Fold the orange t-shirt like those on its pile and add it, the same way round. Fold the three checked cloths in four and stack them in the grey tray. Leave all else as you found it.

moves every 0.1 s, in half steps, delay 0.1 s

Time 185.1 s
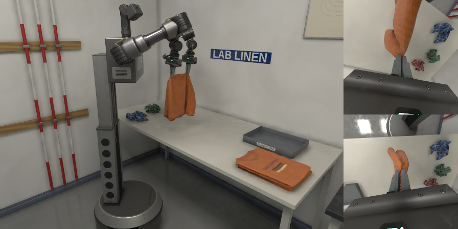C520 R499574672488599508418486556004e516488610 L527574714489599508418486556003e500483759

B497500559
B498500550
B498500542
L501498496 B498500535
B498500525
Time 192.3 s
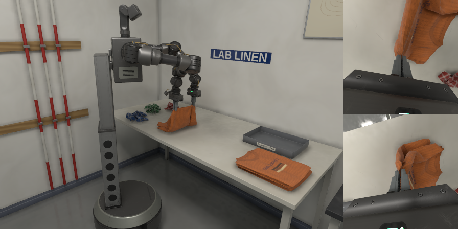C520 R508640674499600502432498573004e533547623 L545640707498600502432498573003e505532734

R527558472490500492500 L526558471491500490500
R524558475491500490500 L525558473491500490500
R524558475491502490500 L524558475491500490500
R522560476491500490500 L523558477491500490500
R522560476493500491500 L522560476491500490500
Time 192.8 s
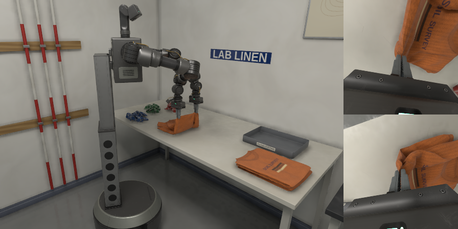C520 R515655667506600493433509573004e530557623 L551655700506600494432509573003e504548728

R521560478493500491500e485532512 L521562478491500490500
R518560479493500491500 L520562480491500490500
R517560483490500492500 L518562481491500490500
R514562484492500493500 L516562487493500491500
R513556488492500493500e473552503 L512558485493500491500
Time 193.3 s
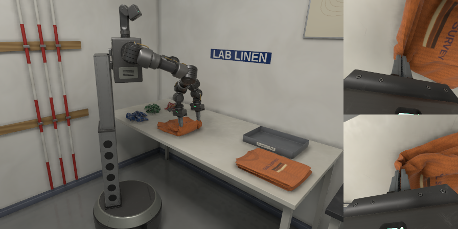C520 R519668662512598487433518572004e527563625 L555668696512598487433517572003e501560723

R509550488494500493500 L510550489494500493500
R506536489496500494500 L508536490496500494500e474548467
R504524495 L504524495e481534476
R503510499 L503512499499500497500e493514491
Le497508497
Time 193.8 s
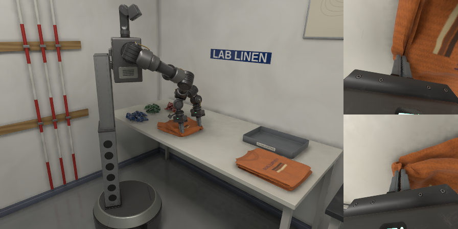C520 R521679659516597483434524572004e523572627 L558679693516597483434524572003e494573714

R500502500
hold
hold
hold
R498502499500500500510 L500500500500500500510
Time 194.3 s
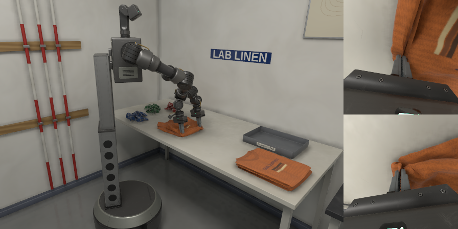C520 R521679659517597483434524571004e522573627 L558679693516597482434524571003e494574714

R500500500498500499516 L503500499500498500517
R501500498497498501500 L503498497
R501496496499496502521 L503496497500496500516
R501490496499492502500 L501490498499494502500
R501482498501488503504 L500482500501488504504
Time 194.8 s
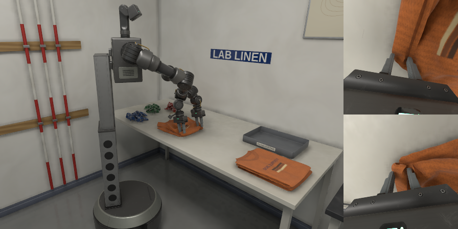C520 R521679659516597482432524570035e523572626 L558679693517597482432524570036e494574714

R500458500502482507500 L496460505502480507500
R499436502503474510500 L493436508501474509500
R499420504502470511500 L489420513500470511500
R497420503500466511500e531434486 L486418514502468511500
R497428503501464509500e527436491 L485426518501464509500
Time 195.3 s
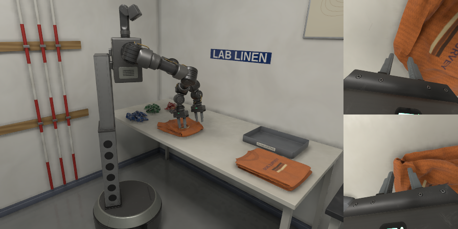C520 R521665659513598487418518555038e529561622 L557665695513598487418518554038e501559724

R497438503500460506503e522442493 L485436518501460504503
R494446504500460506500 L484444522501458503500
R493448508500458506500 L483446524501458503500
R491448507500458506500 L483448530501458503500
R489450507500458506500 L479450533501458503500
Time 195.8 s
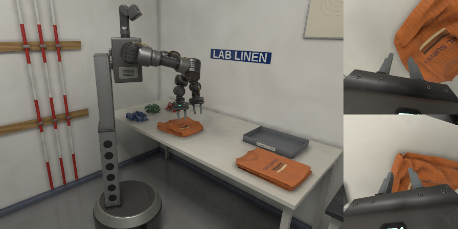C520 R520652660511599491405514528041e533551621 L553652699514599491405516528041e503549735

R488450509500458506500 L479450535502458501500
R486452508500458506500 L478452537502458501500
R484456509500458506500 L477454540499458502500
R483458511500458506500 L475456544499458502500
R483460513500460506500 L474460548501458503500
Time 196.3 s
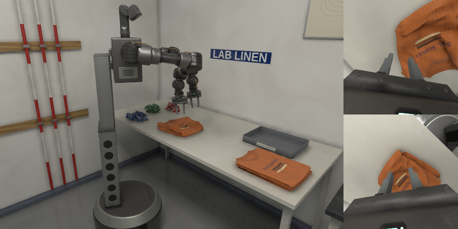C520 R517640663509599495401508490041e535540620 L548640709516599498402515490041e502540750

R480460514502460507500e502460507 L471464549501458503500
R478464513502458505500 L470464553501458503500
R476466513501458504500 L469466557501458503500
R474472514500458506500 L468470559501458503500
R473474516500458506500 L467474562502458501500
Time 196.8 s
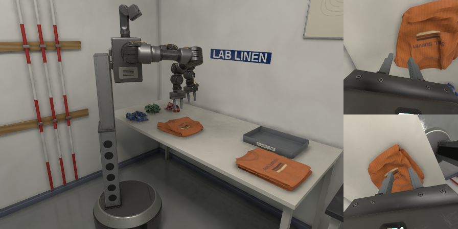C520 R512632665506600498408505461041e535534622 L542632720514599503409514461041e499536759

R472478518502458507500 L466478564502458501500
R472482518500458506500 L463482565501460503500
R473486516500462506500 L464488563501462503500
R476490514501468504500 L469492555499468502500
R481494510501476503500 L476496542500476500500
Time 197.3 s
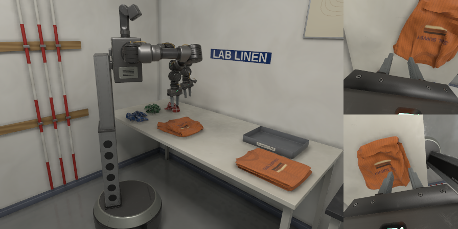C520 R505628670501600500427500431041e534530625 L533628737511599508428514432041e492533773

R489498507501484503500 L486498527500484500500
R495500502 L493500512502492501500
hold
hold
hold
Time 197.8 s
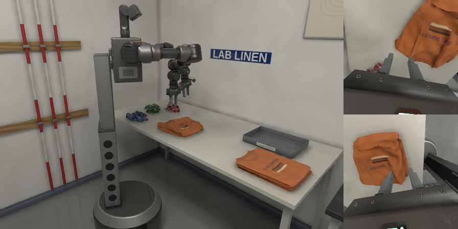C520 R504627671500600500433500426041e534530626 L531627740510599509433514427041e490533776

hold
hold
hold
R499498502 L497498501
hold
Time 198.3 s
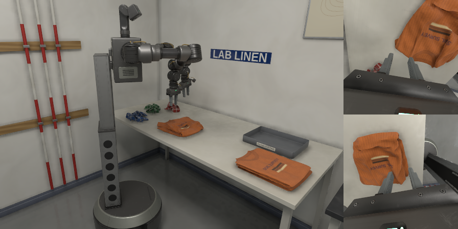C520 R504627671500600500432500426041e534530626 L531627740510599510433514427041e490533776

hold
R500500500 L499500502
hold
hold
R500504500 L500504500
R500516500e499512504 L500516500e500516500
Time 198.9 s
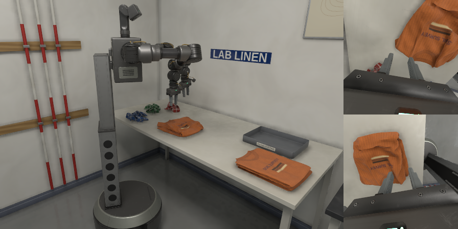C520 R504627671500600500432500426041e534530627 L531627741510599510433514427041e490533776

R500534500e499528504 L498534499e500534500
R500550500e499546504 L498552499e500550500
R500560500e499558502 L500560500e501556498
R500552500e499552502 L503552499e500550500
R500548500e500550500 L501548498e500548500
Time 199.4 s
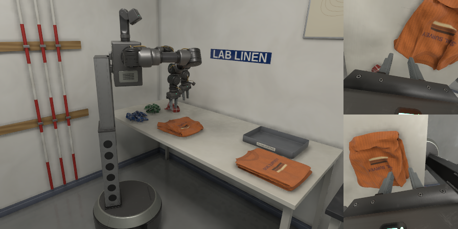C520 R504636671500600500432500426041e534537627 L531636741510599510433514427041e490541776

R498546499e500548500 L501546498e500548500
R499550497e500550500 L498548499e500550500
R500542500e500542500 L500540500e499544502
R500526500e500528500 L500526500e499530502
R500510500e501514498
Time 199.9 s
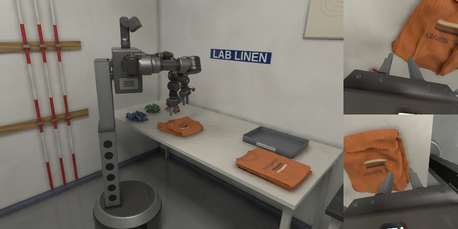C520 R504648671500600500432500426041e534550627 L531648741510599510433514427041e490554776

hold
hold
hold
hold
B500500502
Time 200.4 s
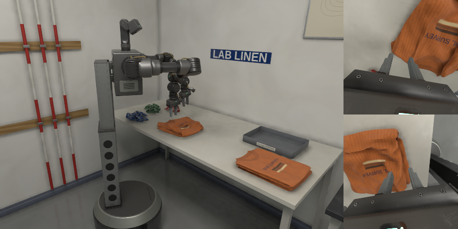C520 R504649671500600500432500426041e534550627 L531649741510599510433514427041e490554776

B500500511
B500500528
L497500503 B500500546
R498500506 B500500559
L495500507 B500500563
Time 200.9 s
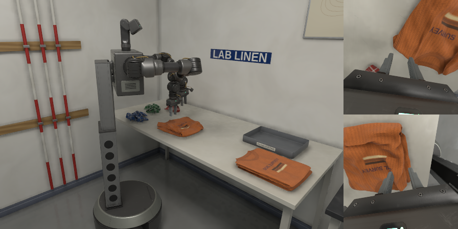C520 R502649679500600500439500421041e536551641 L523649751509599511440514421041e476554784

B500500560
B500500547
B500500528
R502500494 L504500495
R502500494 L506500496
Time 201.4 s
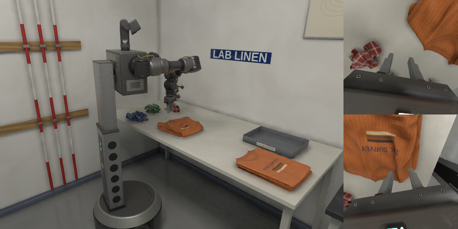C520 R497649695500600500453500412041e537551659 L505649769508599512454514412041e457554793

hold
hold
hold
hold
hold
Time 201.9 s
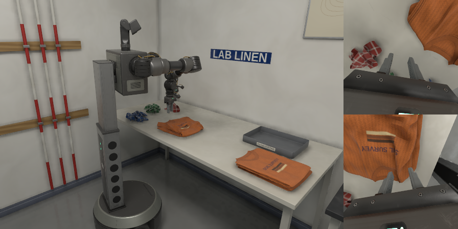C520 R497649694500600500453500412041e537551658 L506649768508599512454514413041e457554792

hold
R498502499500496500500 L503502497500498500500
R493502502500492500500 L507504494501494498500
R486504503500482500500 L511506487499486496500
R482508504500474500497 L518510481498480493497
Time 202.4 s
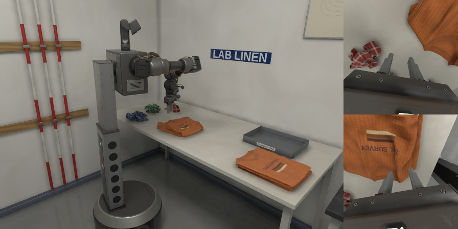C520 R497649694500600500455500411041e537551659 L507649768508599512455514412041e458554792

R477512504500466500500 L523514477499474491500
R475514504500462500500 L527516474500472489500
R473514505500460500500 L527516472500470489500
R473514505500458500500 L526518475498468489500
R472516507500458500500 L525518477498468489500
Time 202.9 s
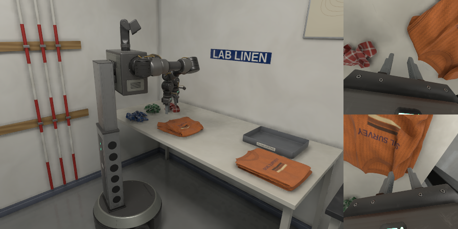C520 R491651695500600500480500402038e534553663 L512652762512598513474516405038e461559788

R472516507500458500500 L523518479500468489500
R472518507500458500500 L521518478500468489500
R474516507500458500497 L520518480500468489500
R476518508500460500500e478506524 L517518483498468489500
R476518508500460500497e478502524 L516518485498470489500
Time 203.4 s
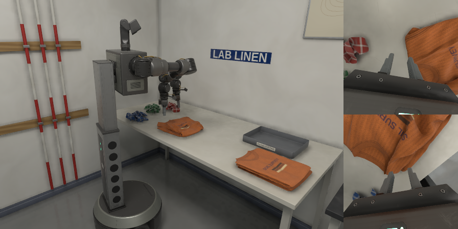C520 R485655697500600500514500401038e529556669 L517656757516597516502516401038e465564783

R476520508500458500500e477510523 L515518488498472489500
R476520508500458500500e480512520 L512520490499472491500
R478520509502460501500e481516517 L514520490499472491500
R479520510502458501500e483526513 L515520488497474490500
R479522510500458500500e486536508 L514520490498474489500
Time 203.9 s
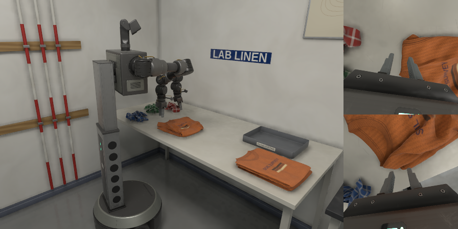C520 R479660699500600500546500411035e524558674 L521661754520596519526513404038e467569779

R478524509500458500500e484536509 L511520493497474490500
R477522511500460500500e485536507 L510520495497474490500
R479524510501460498500e485538505 L510520497497474490500
R482522508500464500500e485534505 L510520497499476491500
R485520507500468500500e487524506 L508518496498478493500
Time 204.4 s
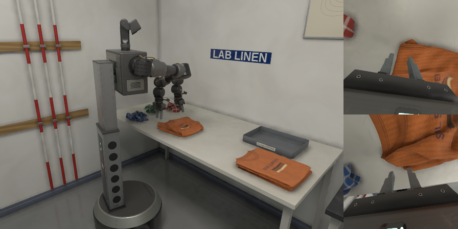C520 R475665701500600500573500432035e521566676 L524666753524595521547508412038e468574776

R490514505500476500500e490516505 L504512499498484493500
R492510504502484501500e494518500 L502506501499490496500
hold
R497502501500498500500
hold
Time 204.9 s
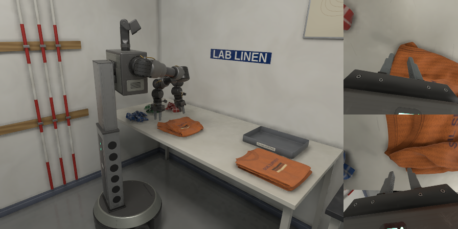C520 R472669703500600500584500446035e519571676 L525669753525594523558505418038e468577775

hold
hold
R502504501 L499506497
R501510503499498497500 L499512497500502500497
R504520506495494496500 L497526497498506499500
R505528510494490493500 L499534497498508499500
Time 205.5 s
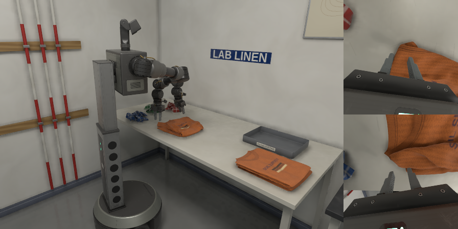C520 R472670703500600499585499447035e518571677 L525670752525594523557505418038e468578775

R505534510492488493500e472532511 L497542497498510499500
R504538508492488493500e472542507 L497542497501510498500
R504538501e478542501 L497538497501508498500
R503536499e485532499 L501532498
R501532498 L501528498
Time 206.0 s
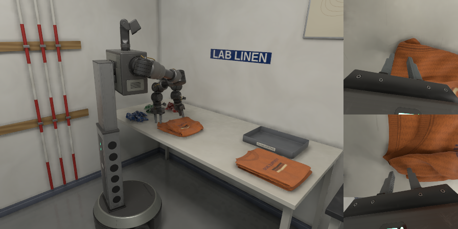C520 R473678705505600494588492454035e512579679 L524679752527594521551504414035e466584774

R500528500 L500524500
R499522502500500500500 L500514500
R498516499e493522495 L500510500
R500510500e497524490
Re502522488
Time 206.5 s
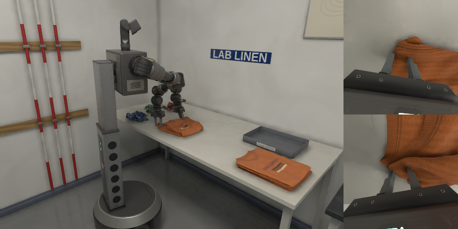C520 R473684705506600493588492454035e511583678 L524683752528594521551504414035e465586773

R502504501
R500504500500500500500
hold
hold
hold
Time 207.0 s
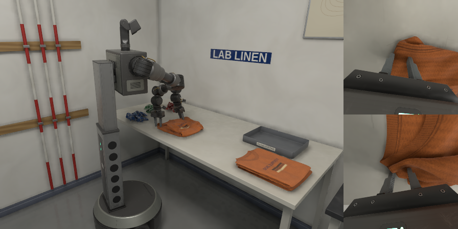C520 R473684705506600493588491454035e511585677 L524683752528594521551504414035e465586773

R503504499500500500496 L501504498499500502497
R505504498500500500492 L501504496499500502492
R505504498 L502504494
R505504498501500503495 L502504494500500500492
R505504498 L501504496
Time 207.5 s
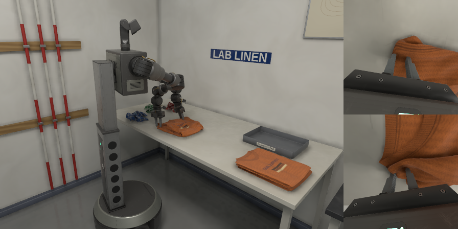C520 R474684704507600493588491454023e511585677 L525683751527594520551504414023e466586773

R505504498502500501496 L501504496500500500496
R505504498500500500500 L504504495
R505504498500500500496 L504504495502500501496
R508504496 L502504494
R508506496502500501492 L502502494499500502493
